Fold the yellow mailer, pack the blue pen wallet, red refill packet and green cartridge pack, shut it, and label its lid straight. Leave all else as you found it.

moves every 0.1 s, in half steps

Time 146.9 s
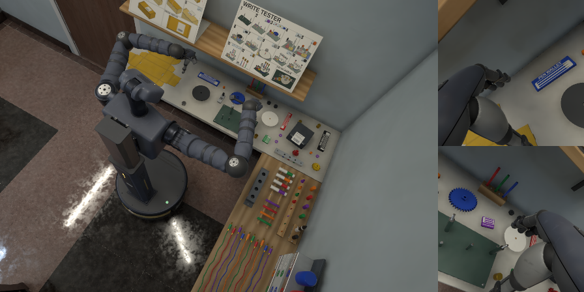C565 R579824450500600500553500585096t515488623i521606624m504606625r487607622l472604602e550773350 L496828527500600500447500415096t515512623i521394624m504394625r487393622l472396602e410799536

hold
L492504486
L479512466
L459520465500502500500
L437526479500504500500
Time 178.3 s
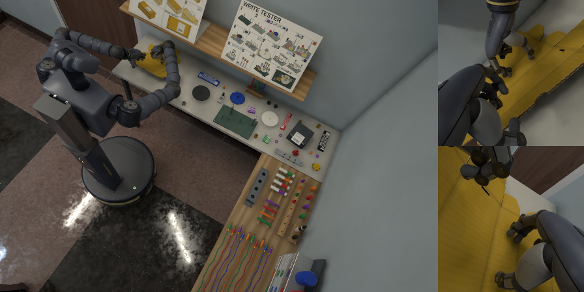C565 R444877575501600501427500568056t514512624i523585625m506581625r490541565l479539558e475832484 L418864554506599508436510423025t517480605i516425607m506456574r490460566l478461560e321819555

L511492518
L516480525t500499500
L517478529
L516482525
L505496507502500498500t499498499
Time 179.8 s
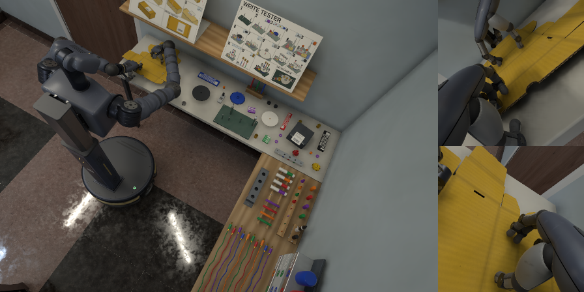C565 R444877575501600501427500568056t514512624i524585625m506581625r490541565l479539558e475832484 L413879546518596523439529426026t516482607i516425607m506456574r490460566l478461560e315832550

L502502502
hold
hold
hold
L503500505
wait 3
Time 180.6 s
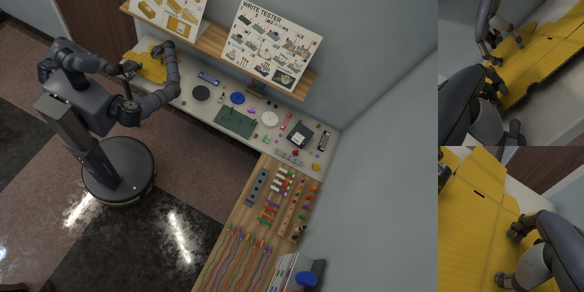C565 R444877575501600501427500568056t514512624i524585625m506581625r490541565l479539558e474832484 L413879546519596523439529426026t516482607i516425607m506456574r490460566l478461560e315832550

L508508514498500502500
L514512525
L517508531498500502500e509490506
L517502531e509486508
L516484525e507482509
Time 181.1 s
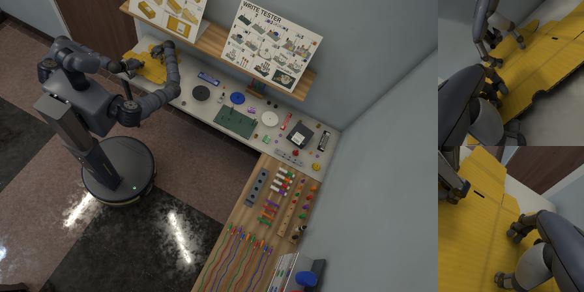C565 R444877575501600501427500568056t514512624i524585625m506581625r490541565l479539558e475832484 L416880552518596521439528426026t516482607i516425607m506456574r490460566l478461560e317830551

L513464518
L513448518
L514440523
L518440527
L521442534e508462514
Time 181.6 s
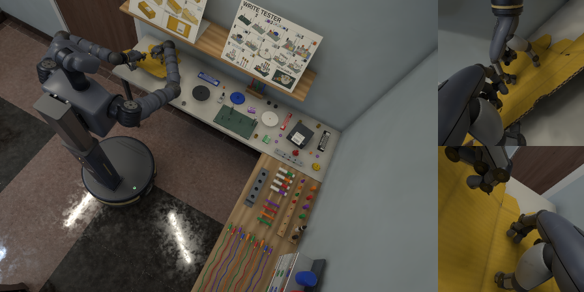C565 R444877575501600501427500568056t514512624i524585625m506581625r490541565l479539558e474832484 L419867556518596522439528426027t516482607i516425607m506456574r490460566l478461560e319823554

L524446541500500498500t500499499e510462512
L525452545503500496500
L528458549507500495500
L530464552509500493500
L528474549509500493500
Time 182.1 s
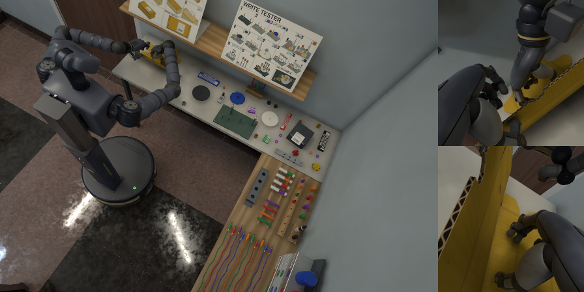C565 R444877575501600500427500568056t514512624i524585625m506581625r490541565l479539558e475832484 L426852568521594526440534428027t517482607i516425607m506456574r490460566l478461560e322816556

L523484542507500495500t500498499
L514492527503500496500
hold
L503504507
Lt499499499
hold
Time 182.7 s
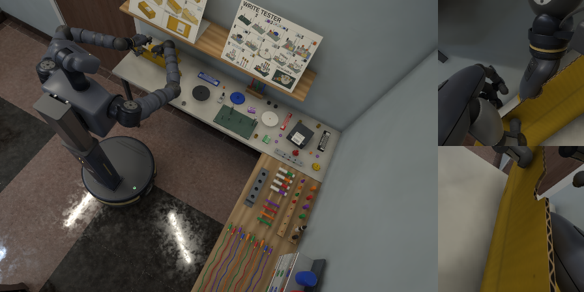C565 R444877575501600501427500568056t514512624i524585625m506581625r490541565l479539558e475832484 L429849574524593529441538429026t517481606i516425607m506456574r490460566l478461560e323816556

L502506502t498499499
L492512488498494502500t499499499e500498500
L480520472497488504500
L476530461495490505500
L475538457491494507500
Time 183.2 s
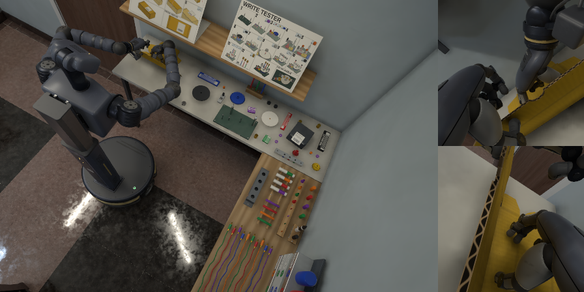C565 R444877575501600501427500568056t514512624i524585625m506581625r490541565l479539558e474832484 L426853567521593529444535425025t516481606i516425607m506456574r490460566l478461560e323817556

L476544461491498507500
R505530493 L480548464491500507500e495516495
R502510488 L483548469493500505500t501500500e495516495
R501488480496498499500 L486542475495500503500t500501500e493518495
R506462463498490500500 L492524485t500501501
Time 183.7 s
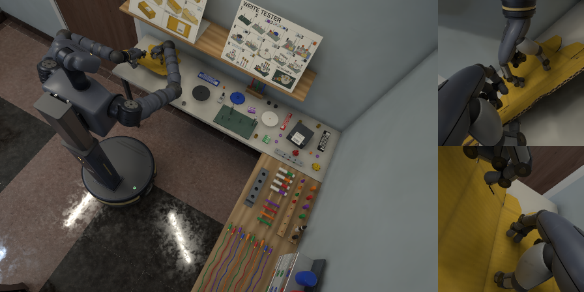C565 R444877574501600499426502568056t515512625i524584625m506582625r490541565l479539558e476832482 L420865558516596523444528422025t517481606i516425607m506456574r490460566l478461560e321822554

R513446445500484500500t500499500m500501500r500500501l500500501e546484467
R518462440500480500500
R517488446500480502500 L500500498
R508510465500488502500 L498504498
R495520479 L497508495
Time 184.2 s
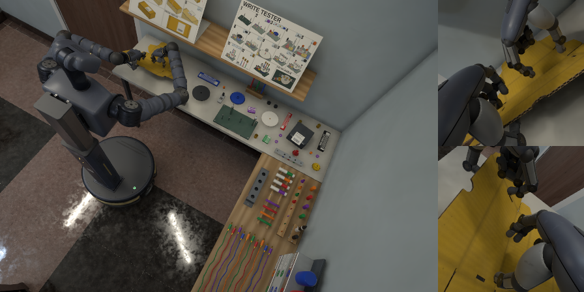C565 R447870560501600500417501556057t515511625i524583625m506583625r490541566l478539559e486831473 L419866557516596523444528422026t516481606i516425607m506456574r490460566l478461560e321823554

R492520486 L495514493
R494516489498500500500 L493518491
R495514491 L493524491
R495516491 L495528491
R495518493 L495530491
